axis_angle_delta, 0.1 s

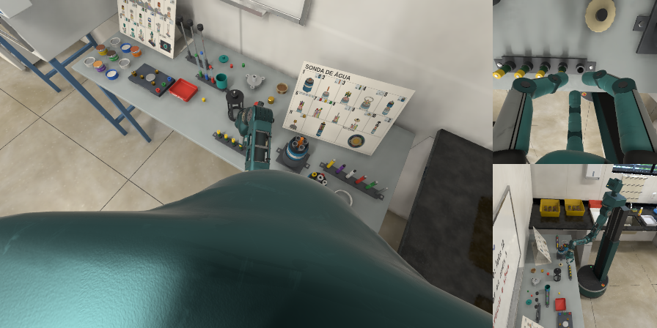R 518 120 925, 0 0 -100, -72 -69 0, 23, tips 0 -20 152, 18 10 152, -17 10 153. Base. Head 15 67. Camera 87 15 1688, 38 10 -92, 25 -97 0

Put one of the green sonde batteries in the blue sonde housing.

position: -0.3 2.8 -1.5; rotation: 0.00 0.00 -1.00 2.0; thumb: 0.0 0.0 0.0; index: 0.0 0.0 0.0; middle: 0.0 0.0 0.0
base: 0.0 0.0 0.0
